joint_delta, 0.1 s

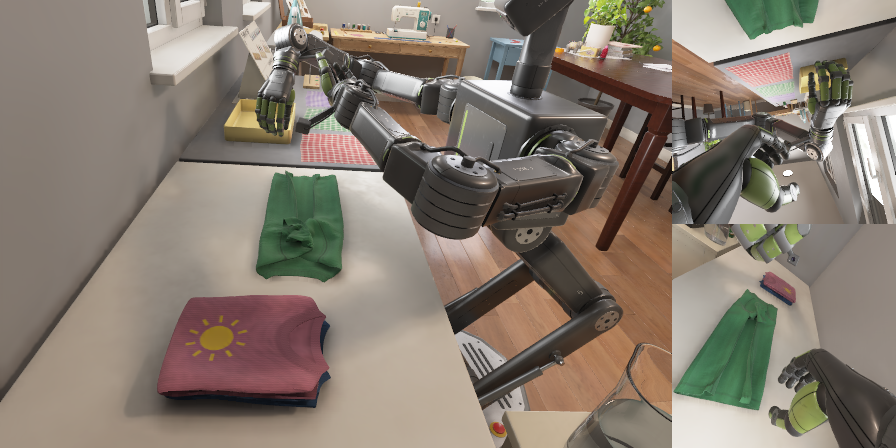R joints 86 62 -64 92 109 -81 -31, 486 -274 140, 0 0 -100, 45 89 0, 34, tips 15 22 124, 21 71 125, 4 72 125, -13 72 121, -28 74 109. L joints 96 24 -86 107 -10 10 -46, 411 -175 314, 24 -79 56, 39 61 69, 34, tips 15 -22 124, 21 -71 125, 4 -71 125, -13 -72 122, -27 -74 109. Torso joints 302. Base. Camera 607 760 495, -23 -82 -52, -97 22 7

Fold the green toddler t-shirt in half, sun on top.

R501500500500500500500501t500500500i500499501l500500500 L491473512486628371631501t500500500i500500500l500500500 B500500500
